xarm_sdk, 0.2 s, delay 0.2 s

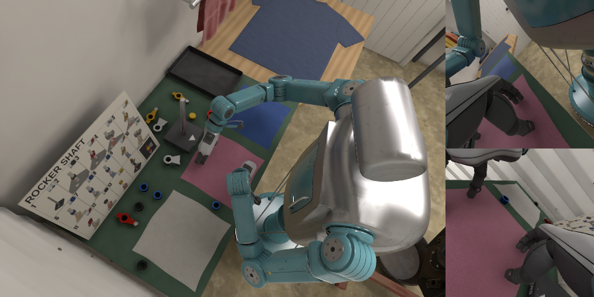R 487 -52 23, 5 -1 -100, 23 97 0, 50, tips 15 15 124, 21 79 125, 4 79 125. L 321 -6 23, 5 -1 -100, 23 97 1, 50, tips 15 -14 124, 21 -79 125, 4 -80 125. Base. Camera 413 386 1012, 1 -44 -90, -96 -26 11
right.set_servo_cartesian([486.9, -52.4, 23.5, 179.9, 3.0, 166.9])
right.set_gripper_position(439)
right.move_thumb(15.4, 14.7, 124.3)
right.move_index(21.1, 79.3, 125.5)
right.move_middle(4.2, 79.4, 125.1)
left.set_servo_cartesian([320.5, -6.3, 23.3, 179.7, 3.0, 166.8])
left.set_gripper_position(442)
left.move_thumb(15.1, -14.4, 124.3)
left.move_index(21.1, -79.2, 125.5)
left.move_middle(4.3, -79.6, 125.1)
base.move(0.0, 0.0, 0.0)

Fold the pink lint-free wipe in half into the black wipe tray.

right.set_servo_cartesian([487.3, -52.6, 15.1, 179.9, 3.1, 166.9])
right.set_gripper_position(440)
right.move_thumb(15.5, 14.4, 124.3)
right.move_index(21.0, 79.2, 125.5)
right.move_middle(4.1, 79.9, 125.1)
left.set_servo_cartesian([320.4, -5.9, 14.9, 179.7, 3.1, 166.8])
left.set_gripper_position(445)
left.move_thumb(15.2, -14.1, 124.3)
left.move_index(21.0, -80.0, 125.5)
left.move_middle(4.2, -79.8, 125.3)
